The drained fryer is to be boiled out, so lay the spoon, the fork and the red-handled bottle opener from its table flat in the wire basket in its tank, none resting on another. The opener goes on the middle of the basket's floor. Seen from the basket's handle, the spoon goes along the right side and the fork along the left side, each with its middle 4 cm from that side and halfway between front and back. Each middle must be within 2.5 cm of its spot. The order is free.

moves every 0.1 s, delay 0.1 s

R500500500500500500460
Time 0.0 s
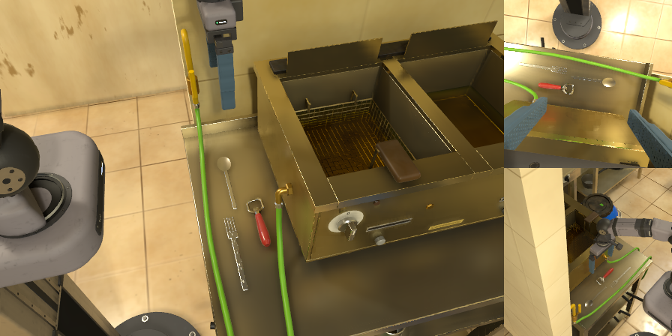C548 R482611402501600500476501597128e424525355

R500502498500502500460
R500506496500504500460
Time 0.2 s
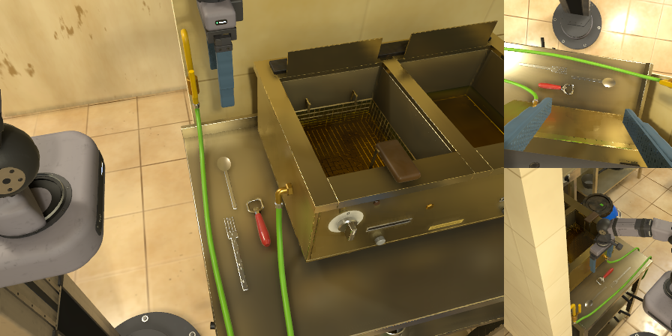C548 R482611402501600500476501597098e424525355

R501511492500507500460
R501516489500511500460
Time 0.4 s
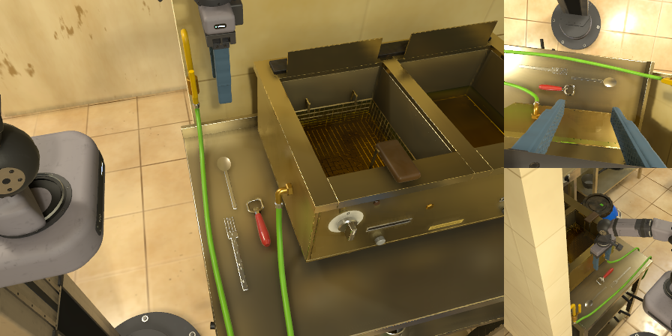C548 R482613401501600499480501598058e424525354

R502520486500514500500
R502524482500517500500
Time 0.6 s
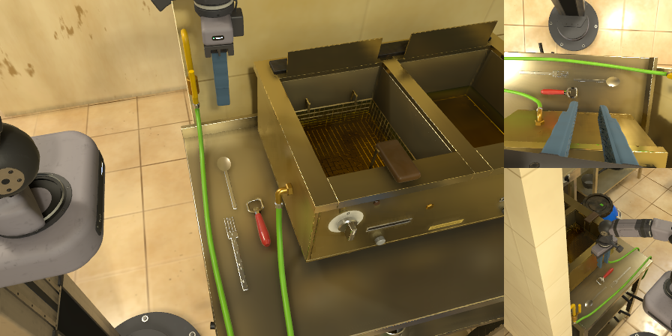C548 R482616398501600500489501599033e424525354

R502527480500519500500
R502528480500519500500
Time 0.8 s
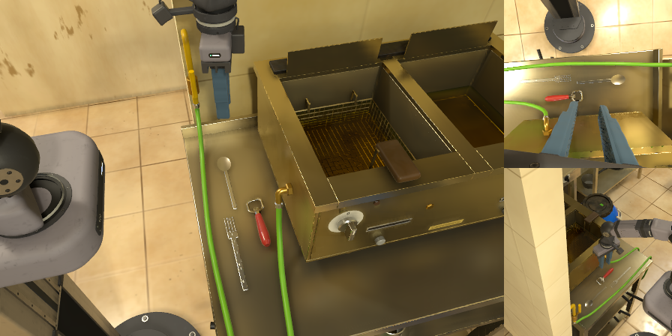C548 R483622394500600500502500600033e424525353

R501528481500519500500
R501527481500519500500
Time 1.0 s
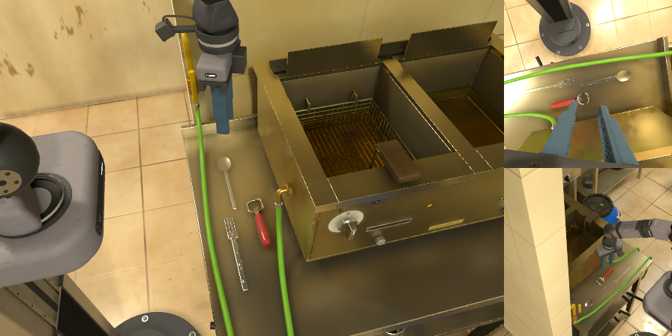C548 R483628390500600500516500599033e425525353

R502527480500519500500
R502528480500519500500
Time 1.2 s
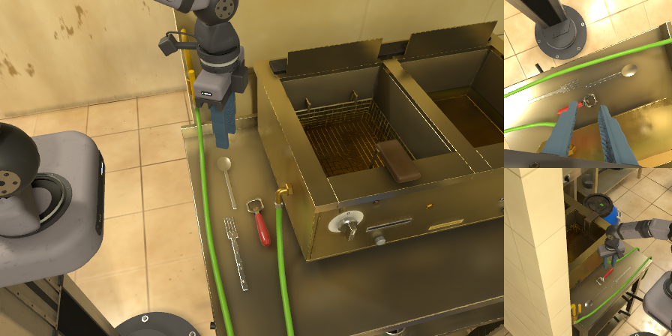C548 R483634386500600500530500595033e426526352

R502528480500519500500
R502528480500519499500
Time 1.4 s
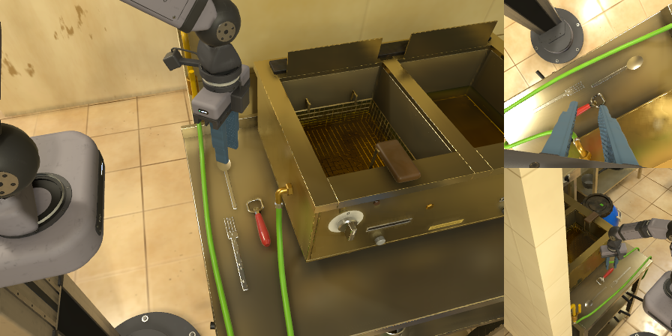C548 R484640381499600500544500590033e428526352

R502528480499519499500
R502528480499519500500
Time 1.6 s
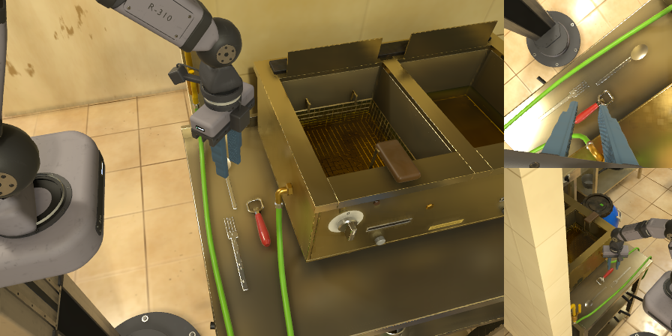C548 R484646377500600500556500583033e430527352

R502528481500519500500
R502529480500519500500
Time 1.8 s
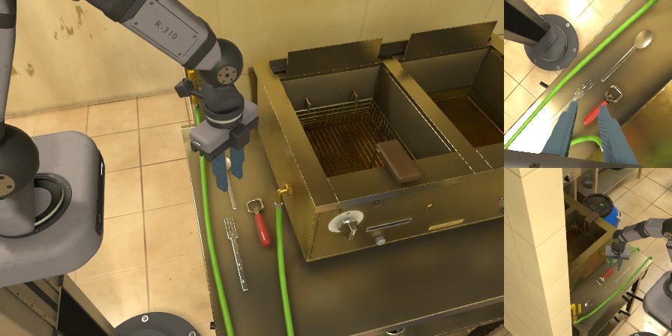C548 R485652373500600500567500574033e434528352

R501529480499519500500
R501530480499519500500
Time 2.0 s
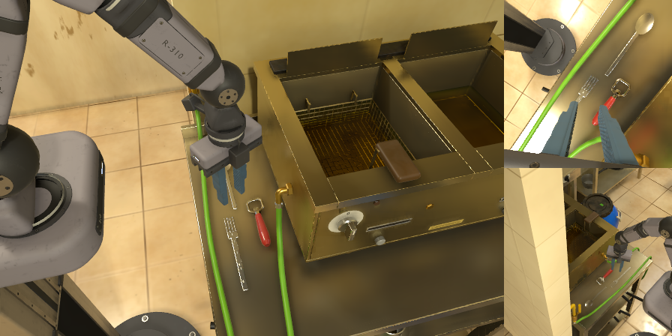C548 R485659369499600500577500564033e438530352

R502532481500518499500
R502533480500518499500
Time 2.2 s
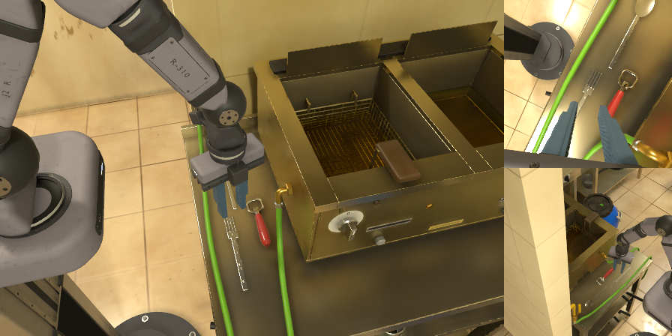C548 R486665365499600500585501552033e442532352

R501533481500517500500
R502532484499515500500
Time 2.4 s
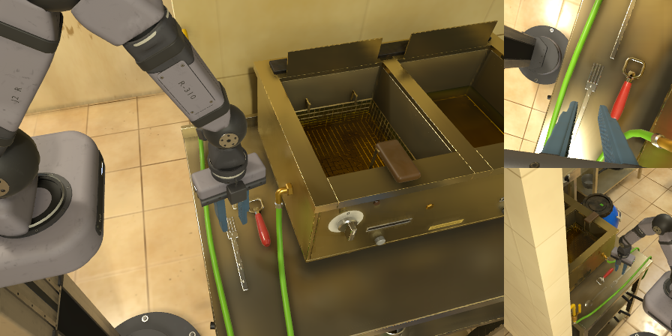C548 R486673360500600500592500540033e448535351

R502530489499512499500
R501527492500508499500
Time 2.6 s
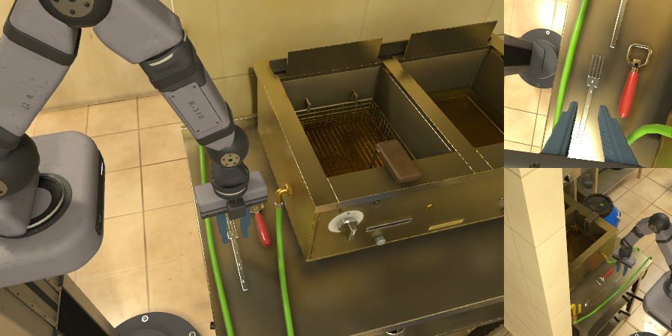C548 R487681357500600500596501528033e455541350

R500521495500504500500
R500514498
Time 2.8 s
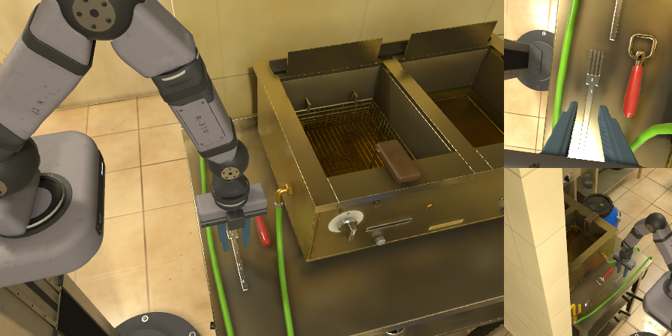C548 R487685356499600500597500525033e458543350

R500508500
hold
